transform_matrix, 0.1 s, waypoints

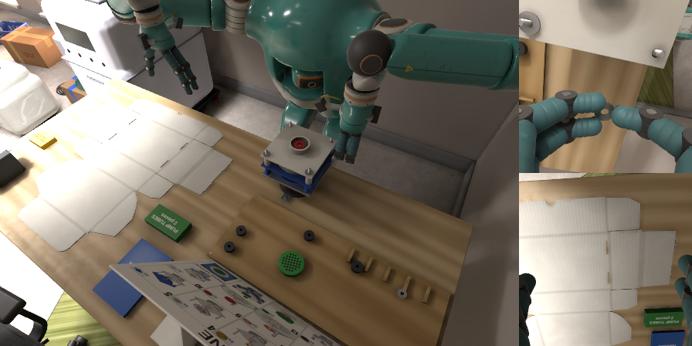R 439 -220 957, 0 0 -100, 0 100 0, 126, tips 0 -75 146, 12 74 147, -12 74 147. L 393 260 891, 1 0 -100, -99 -16 -1, 6, tips 0 14 130, 12 -8 131, -12 -10 131. Base. Camera 882 392 1406, -51 -40 -77, -55 83 -7
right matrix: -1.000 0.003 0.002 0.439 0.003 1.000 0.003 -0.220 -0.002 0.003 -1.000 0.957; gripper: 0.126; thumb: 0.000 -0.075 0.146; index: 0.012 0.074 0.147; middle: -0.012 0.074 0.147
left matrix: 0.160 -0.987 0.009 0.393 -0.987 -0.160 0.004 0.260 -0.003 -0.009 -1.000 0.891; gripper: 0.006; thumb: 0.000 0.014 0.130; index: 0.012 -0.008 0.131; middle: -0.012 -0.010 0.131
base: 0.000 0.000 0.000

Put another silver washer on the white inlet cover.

right matrix: -1.000 0.002 0.000 0.438 0.002 1.000 0.001 -0.220 0.000 0.001 -1.000 0.957
left matrix: 0.021 -1.000 0.001 0.370 -1.000 -0.021 0.000 0.222 0.000 -0.001 -1.000 0.899; gripper: 0.000; thumb: 0.000 0.011 0.128; index: 0.012 -0.007 0.130; middle: -0.012 -0.006 0.129
base: -0.001 0.000 0.000
